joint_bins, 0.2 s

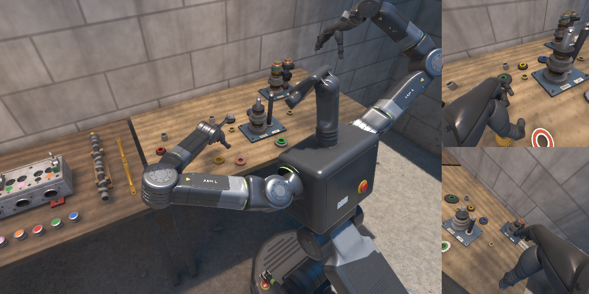R joints 24 124 40 98 -59 93 -151, 369 -344 381, 0 0 -100, 100 0 0, 96, tips 15 -12 123, 21 106 124, 4 106 125, -13 107 122, -28 104 102. L joints 137 59 -120 126 87 -35 65, 470 109 80, -13 -48 -87, -96 27 -1, 37, tips 15 -11 115, 15 -81 113, 6 -44 74, -10 -41 66, -21 -39 59. Torso joints 135. Base. Camera -253 606 842, 62 -40 -67, -58 -81 -5

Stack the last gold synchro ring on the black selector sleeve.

128 128 128 128 128 128 128 255 128 128 128 128 128 128 128 128 128 128 128 128 128 128 128 121 151 121 130 137 129 93 98 128 129 124 128 125 128 128 129 129 128 128 128 128 128 128 128 128 128 128
